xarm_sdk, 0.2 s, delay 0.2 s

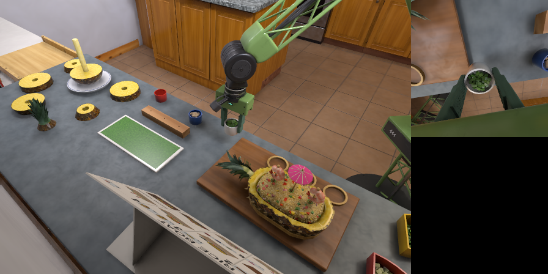R 880 11 72, 1 0 -100, 78 -63 1, 51. Base. Camera 1017 661 650, -5 -72 -69, -100 8 -1
arm.set_servo_cartesian([880.0, 11.3, 72.2, 179.6, 0.0, 51.0])
arm.set_gripper_position(416)
base.move(0.0, 0.0, 0.0)

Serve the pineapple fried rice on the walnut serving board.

arm.set_servo_cartesian([799.3, 97.0, 69.4, 179.9, 0.0, 41.2])
arm.set_gripper_position(337)
